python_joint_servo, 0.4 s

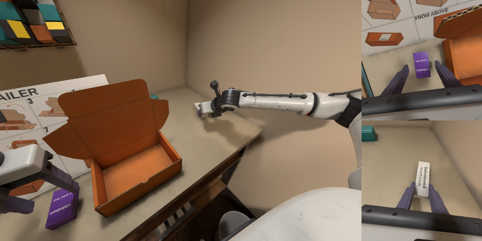R joints 93 72 -102 112 44 -57 68, 591 -394 841, 72 -15 -68, -20 -98 1, 39. L joints 122 51 -109 126 -79 81 -105, 392 196 888, 17 1 -99, 6 -100 0, 78. Torso joints 237. Base. Camera 148 -38 1219, 71 -34 -62, -44 -90 0
right.servo_j([1.625, 1.251, -1.780, 1.948, 0.763, -0.990, 1.194])
right.gripper.move(0.039)
left.servo_j([2.131, 0.885, -1.904, 2.195, -1.387, 1.420, -1.827])
left.gripper.move(0.078)
torso.move(0.237)
base.move(0.000, 0.000, 0.000)

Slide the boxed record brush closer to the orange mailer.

right.servo_j([1.620, 1.352, -1.780, 2.030, 0.779, -0.926, 1.105])
right.gripper.move(0.079)
left.servo_j([2.132, 0.884, -1.904, 2.196, -1.388, 1.420, -1.824])
